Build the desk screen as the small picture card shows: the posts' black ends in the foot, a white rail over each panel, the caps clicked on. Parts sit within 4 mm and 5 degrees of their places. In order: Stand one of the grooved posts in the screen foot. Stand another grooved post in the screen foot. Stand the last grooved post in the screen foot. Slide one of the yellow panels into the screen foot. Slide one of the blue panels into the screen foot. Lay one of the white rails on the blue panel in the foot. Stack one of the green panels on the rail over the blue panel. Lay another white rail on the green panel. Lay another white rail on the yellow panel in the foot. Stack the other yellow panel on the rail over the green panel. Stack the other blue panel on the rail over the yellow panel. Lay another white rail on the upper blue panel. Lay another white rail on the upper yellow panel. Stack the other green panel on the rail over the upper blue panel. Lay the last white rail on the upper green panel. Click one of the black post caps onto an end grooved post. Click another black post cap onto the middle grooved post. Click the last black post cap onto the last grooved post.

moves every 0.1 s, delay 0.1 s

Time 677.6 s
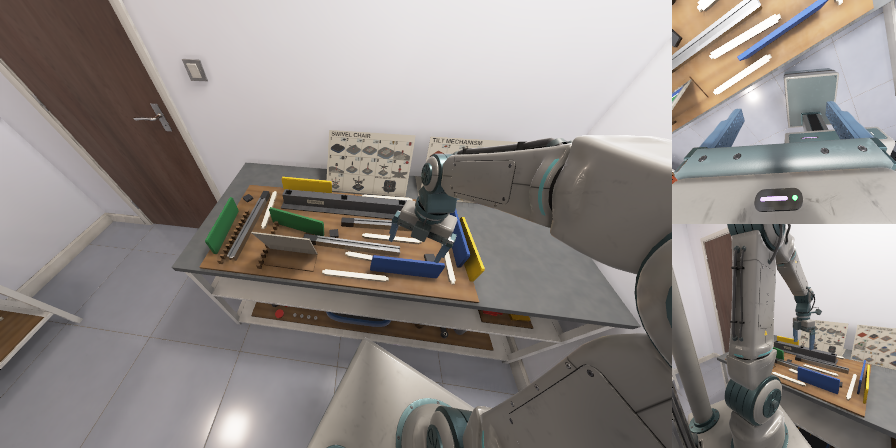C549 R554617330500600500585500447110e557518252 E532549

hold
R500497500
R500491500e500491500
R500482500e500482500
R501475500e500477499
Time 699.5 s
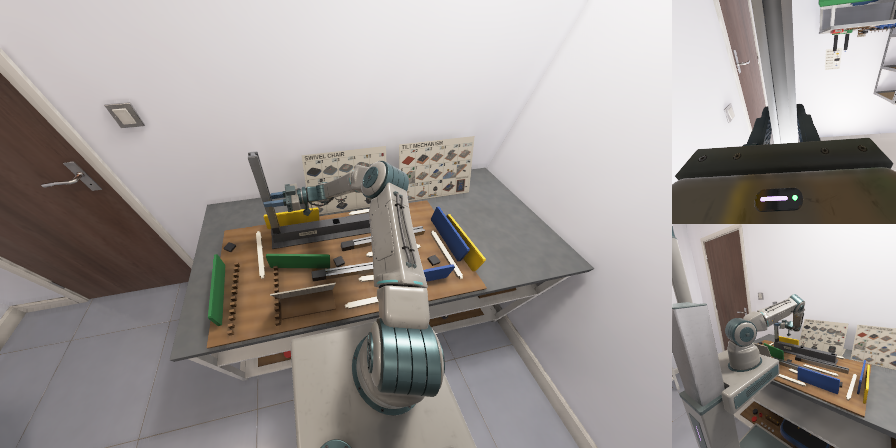C549 R434647402402501479521500402030e536593361 E489549

R500518500
R500514499
R500509500
R500506500
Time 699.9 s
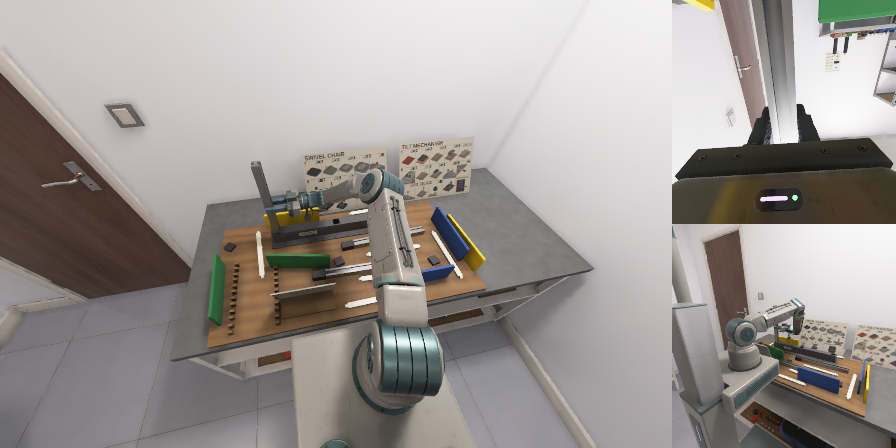C549 R434654402402501479521500402030e535598362 E489549

hold
hold
R500505500500500500530
hold
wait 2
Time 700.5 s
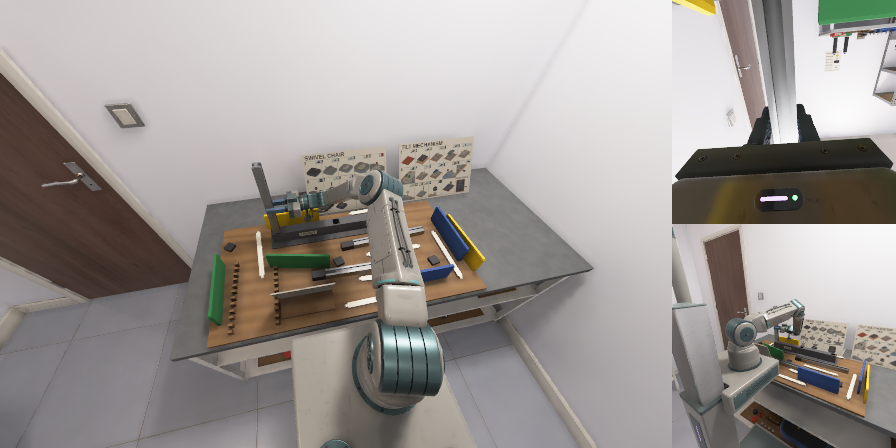C549 R434654402402500478522500402030e535598362 E489549

hold
R500500500500500500500
hold
R505499501
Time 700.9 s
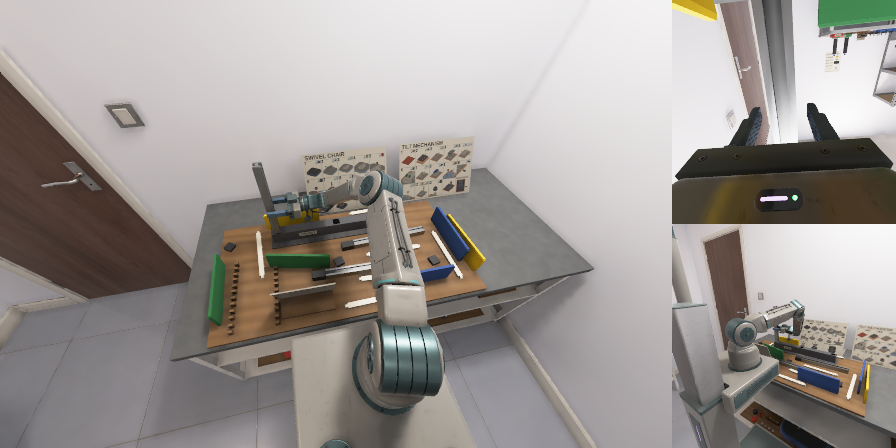C549 R434655402402501478522500402060e535598362 E489549

R511500502
R522499504
R530500506
R532501505500500498500
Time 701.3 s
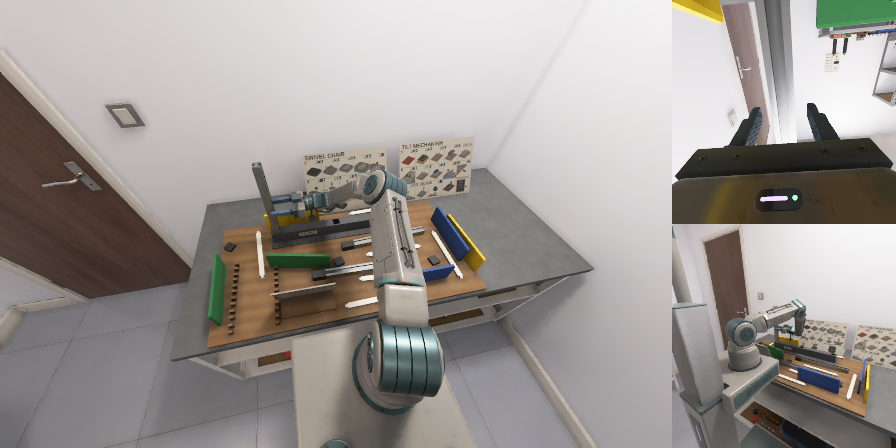C549 R442655403402501479521500402060e539597362 E489549

R532503502501501496484
R536506495502502492500
R543510490502503487500
R547514483503502484500
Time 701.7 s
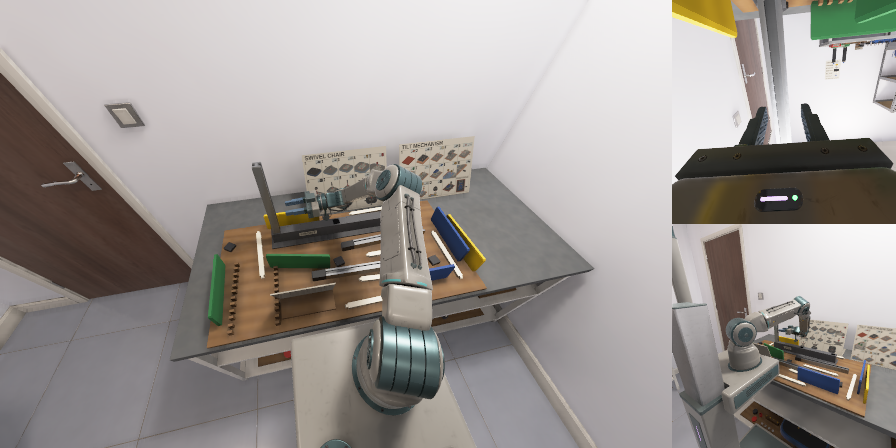C549 R457658402402512482518500402044e548589360 E489549

R548516477503501483500
R547518472503500483500
R546518469502500484500
R544518467502500484500
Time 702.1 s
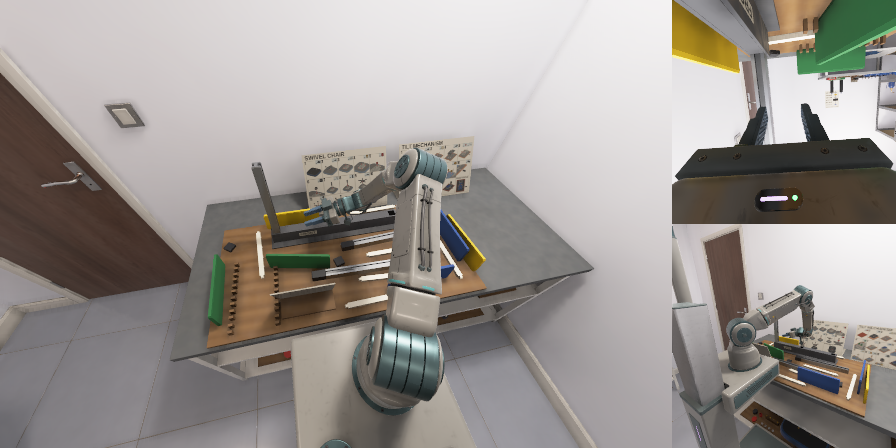C549 R477665392408535484517500401044e555575353 E489549

R543517466502500484500
R543517465502499484500
R542519465502500484500
R542522465502500484500
